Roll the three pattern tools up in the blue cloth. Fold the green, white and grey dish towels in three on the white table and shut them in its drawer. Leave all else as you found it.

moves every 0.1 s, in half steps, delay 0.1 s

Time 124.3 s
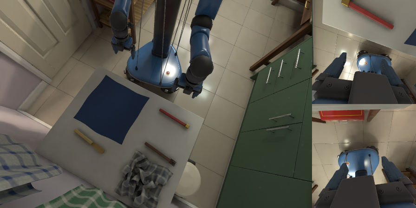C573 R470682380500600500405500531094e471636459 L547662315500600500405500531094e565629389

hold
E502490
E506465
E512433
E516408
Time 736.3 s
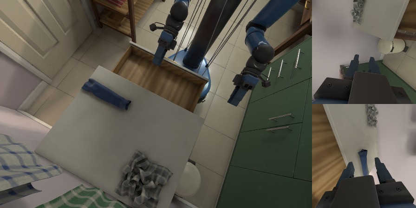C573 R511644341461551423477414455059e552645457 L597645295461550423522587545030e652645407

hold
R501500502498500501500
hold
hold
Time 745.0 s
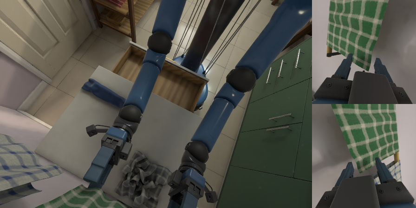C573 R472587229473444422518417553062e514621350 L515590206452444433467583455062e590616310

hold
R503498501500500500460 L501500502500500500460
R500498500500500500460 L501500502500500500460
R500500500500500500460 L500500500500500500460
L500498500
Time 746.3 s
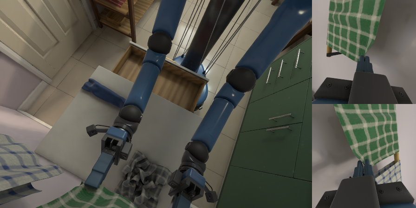C573 R472587229473444422518417553008e514621351 L515590206452444433467583455002e590616310

hold
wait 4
R500498500500500500510
R499498498
R500496496498500501518
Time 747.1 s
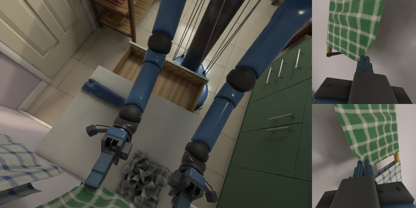C573 R472587229473444421518417553008e514621350 L515590206452444433467583455002e590616310

R499494494
R498494492497500499520
R498492492496500500500
R498494492496500502512
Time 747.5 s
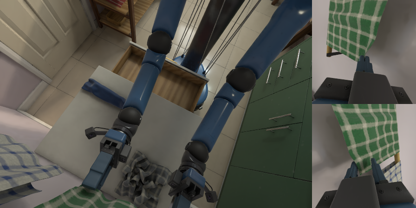C573 R472586227473443422518418554040e514618349 L515590206452444433467583455002e590616310

R497494495
R498496496
R499496498
hold
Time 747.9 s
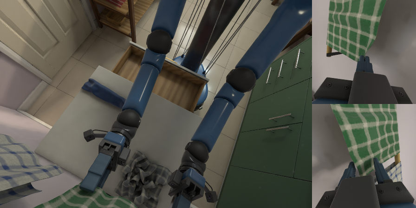C573 R471585226474442423519419555052e513615346 L515590206452444433467583455002e590616310

hold
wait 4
R502502504500500500493
R503502505500500500486
R503502505
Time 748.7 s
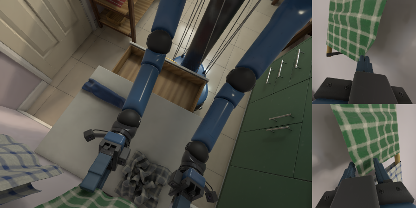C573 R471585226474442423519419555052e513615347 L515590206452444433467583455002e590616310

R503502505498500501483
R503504505
R501504506500500500493
R502504508
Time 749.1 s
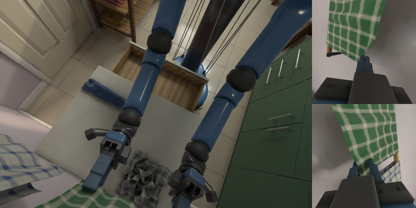C573 R472586227474441424519419556023e513616347 L515590206452444433467583455002e590616310

R502502508500500500492
R503502505
R503504505500500500494
R503504505
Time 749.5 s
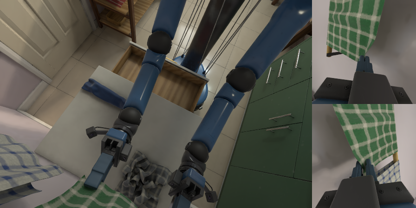C573 R472587228474441423519419556008e514619349 L515590206452444433467583455002e590616310

R503502505500500500495
R503502505
R503502507
hold
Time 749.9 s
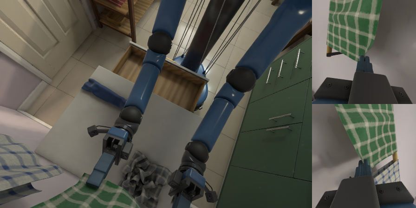C573 R473588229474441423519419556002e514620350 L515590206452444433467583455002e590616310

R501500502
hold
hold
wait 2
R505498511502500499500 L506498513501500497500
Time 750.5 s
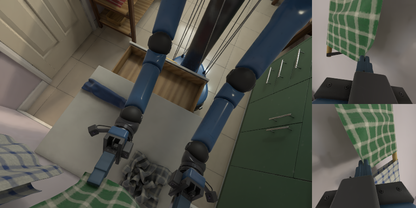C573 R473588230474441423519419556002e514621351 L515590206452444433467583455002e590616310

R510496522505500497500 L512496525505500496500
R517494536512500497500 L522494540506502495500
R522492545513498496500 L527490551508502494500
R524492549515498495500 L530490557510500493500
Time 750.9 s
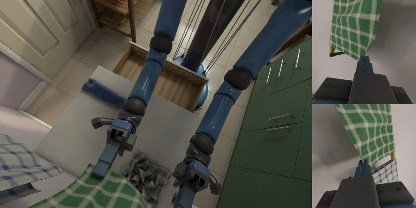C573 R476587235473447420517415550002e516629356 L519589212449449431470586459002e594626316

R522490549515500495500 L528488558510500493500
R522490549515500495500 L526488554512502492500
R524488550515498495500 L526486554512502492500
R525484552516498497500 L526484554513502489500
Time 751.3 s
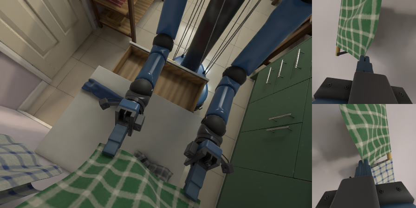C573 R481585246471458414513409540002e520639366 L525587224446459427475591467002e601638327

R525484552518498496500 L525482552514502489500
R525484552517498494500 L525480552514502489500
R525484552517498494500 L525480552513500489500
R527484551518498496500 L525480552513500489500
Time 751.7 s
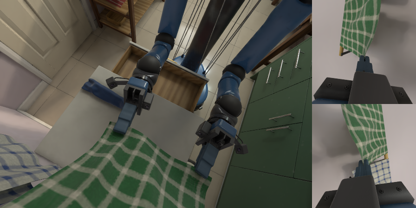C573 R486582258471471409509404527002e523644374 L531583236442471424483596477002e605644333

R527482551518498496500 L524482550515502490500
R524482550517498494500 L523482551515502490500
R524484550517498494500 L524480553514502489500
R524484550519498493500 L523480551516500488500
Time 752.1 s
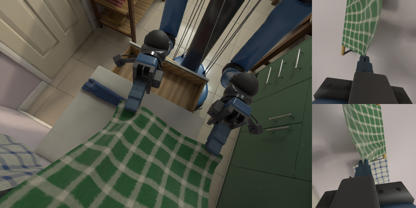C573 R492578270472485405504401515002e525646377 L536579248440485422491599488002e606646337

R522482549522500494500 L521480548520498486500
R521480548523502493500 L521480548519498484500
R520482546525504492500 L521480548521498483500
R520482546525504492500 L520480546522496485500
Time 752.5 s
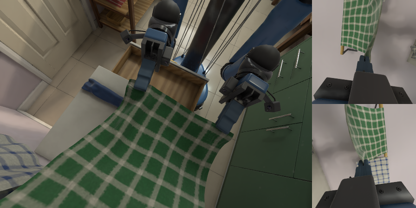C573 R497574281471502404499400498002e525645374 L541575259440502420502600501002e603644336

R521482548525502492500 L520480546522496485500
R521480548525502492500 L521480548522496485500
R520480546525504492500 L521480548522496485500
R517484539521502492500 L517484539518498487500
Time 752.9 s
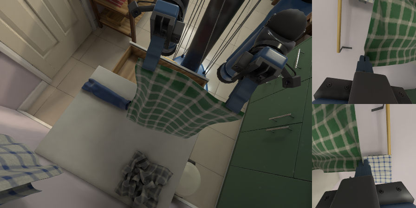C573 R501571290470519407494402482002e524637363 L546571268443519420511598515002e594637330

R513490527515502495500 L513488527513498489500
R506496513 L504494513
R502498504
R498500501502500499500 L500500500
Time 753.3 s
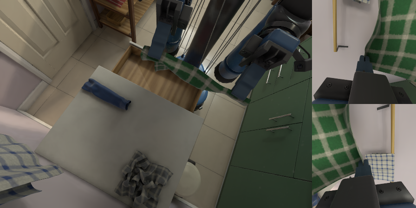C573 R504568297469530410490405472002e524630356 L548568275446531422518595525002e587630327

hold
R500500500
hold
hold
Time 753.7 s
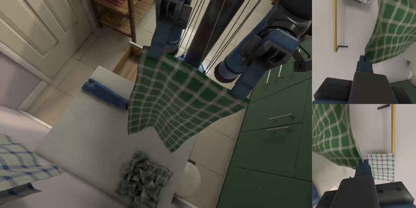C573 R504568297469531410490405471002e523630355 L548568275446530422518595525002e587630327

hold
hold
hold
hold
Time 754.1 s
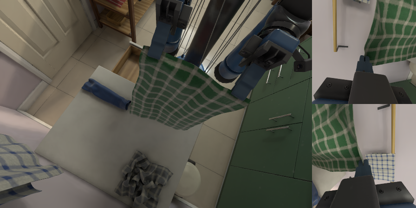C573 R504568297469531410490405471002e523630355 L548568275446530422518595525002e587630327

hold
hold
hold
hold
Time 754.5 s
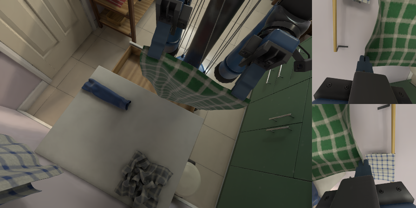C573 R504568297469531410490405471002e523630355 L548568275446530422518595525002e587630327

hold
hold
hold
hold
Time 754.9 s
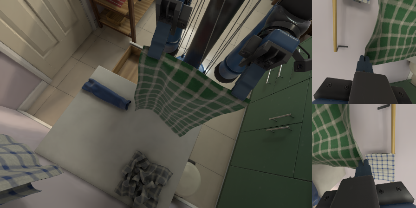C573 R504568297469531410490405471002e523630355 L548568275446530422518595525002e587630327

hold
hold
hold
hold
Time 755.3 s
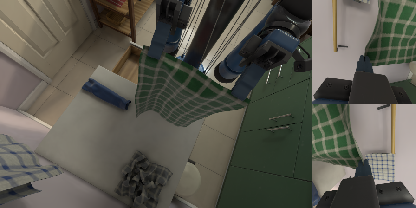C573 R504568297469531410490405471002e523630355 L548568275446530422518595525002e587630327

hold
hold
hold
hold
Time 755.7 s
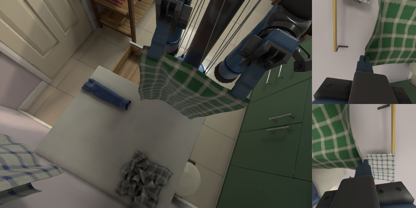C573 R504568297469531410490405471002e523630355 L548568275446530422518595525002e587630327

hold
hold
hold
hold
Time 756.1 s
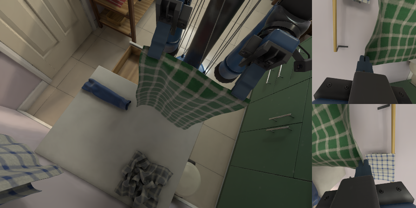C573 R504568297469531410490405471002e523630355 L548568275446530422518595525002e587630327

hold
hold
hold
hold
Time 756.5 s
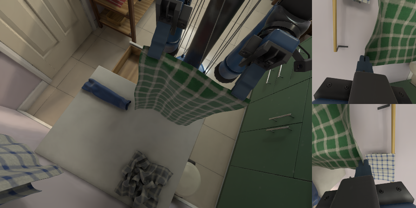C573 R504568297469531410490405471002e523630355 L548568275446530422518595525002e587630327

hold
hold
hold
hold
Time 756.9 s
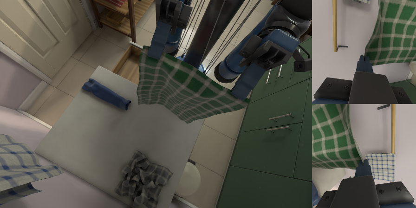C573 R504568297469531410490405471002e523630355 L548568275446530422518595525002e587630327

hold
hold
hold
hold
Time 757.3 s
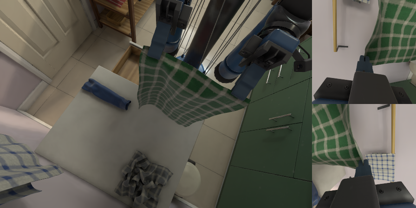C573 R504568297469531410490405471002e523630355 L548568275446530422518595525002e587630327

hold
hold
hold
hold
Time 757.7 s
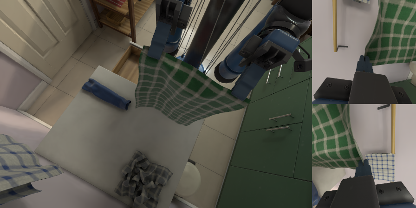C573 R504568297469531410490405471002e523630355 L548568275446530422518595525002e587630327

hold
hold
hold
hold
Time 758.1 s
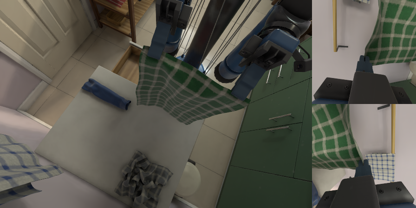C573 R504568297469531410490405471002e523630355 L548568275446530422518595525002e587630327

hold
hold
hold
hold
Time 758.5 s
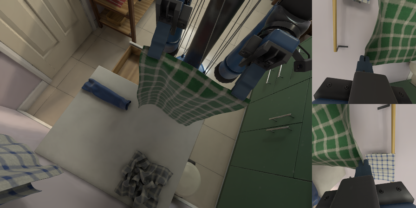C573 R504568297469531410490405471002e523630355 L548568275446530422518595525002e587630327

hold
hold
hold
hold
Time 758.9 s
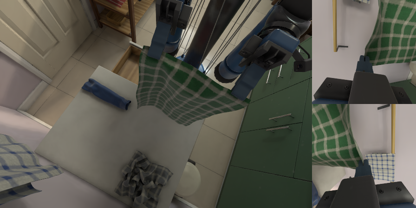C573 R504568297469531410490405471002e523630355 L548568275446530422518595525002e587630327

hold
hold
hold
hold
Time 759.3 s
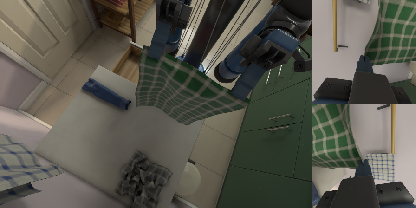C573 R504568297469531410490405471002e523630355 L548568275446530422518595525002e587630327

hold
hold
hold
hold
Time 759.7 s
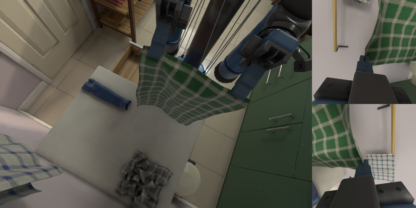C573 R504568297469531410490405471002e523630355 L548568275446530422518595525002e587630327

hold
hold
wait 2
B498500500
B488500500
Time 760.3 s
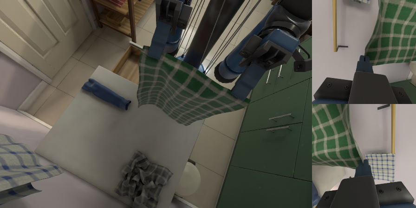C573 R504568297469531410490405471002e523630355 L548568275446530422518595525002e587630327

B472500500
B459500500
B457500500
B465500501
